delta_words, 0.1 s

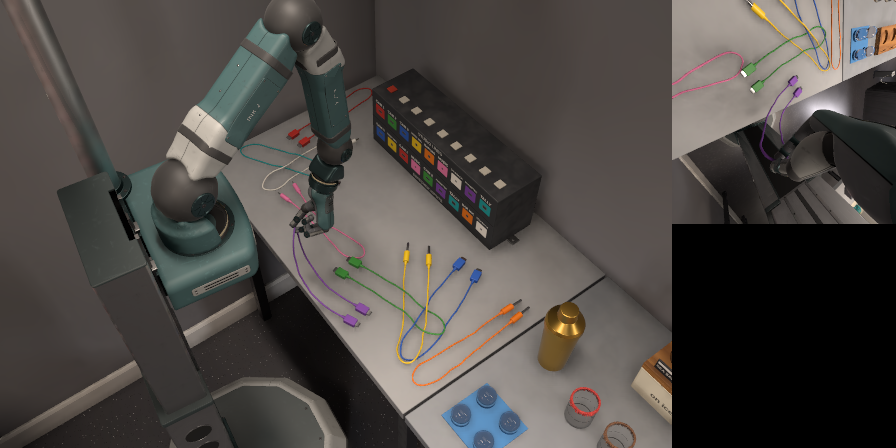R -167 1302 1026, -76 64 8, 45 62 -64, 0, tips 15 39 125, 16 53 126, 7 44 65. Base. Camera 1497, -5 78 62, 100 6 0

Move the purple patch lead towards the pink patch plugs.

R left 17 down 33 away 33 tipnear 5 ccw 2t501509497i502490496m500500500 B500500500
